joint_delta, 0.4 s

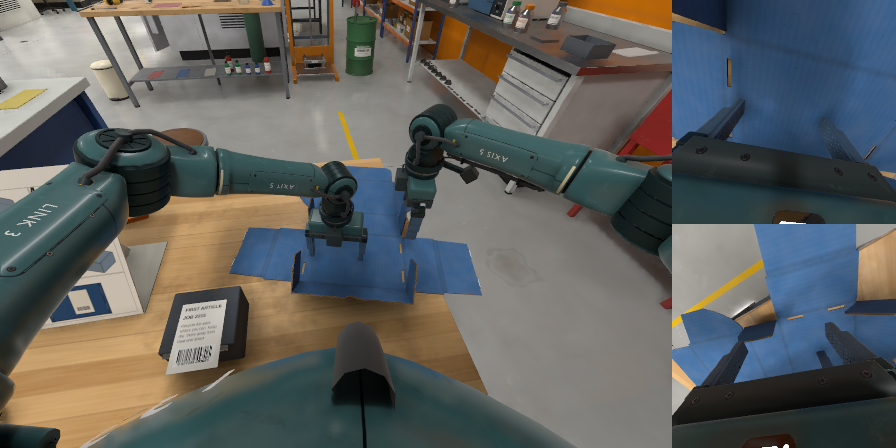R joints 81 25 -87 74 -100 86 -38, 550 -129 102, 3 -2 -100, -100 5 -3, 109. L joints 84 11 -110 73 -90 68 -119, 496 32 15, 0 0 -100, -4 -100 0, 104. Torso joints 422. Base. Head 4 47. Camera 106 6 530, 68 5 -73, 7 -100 0

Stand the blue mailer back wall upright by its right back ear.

R506411506290519502379500 L485486489478495500495501 T499
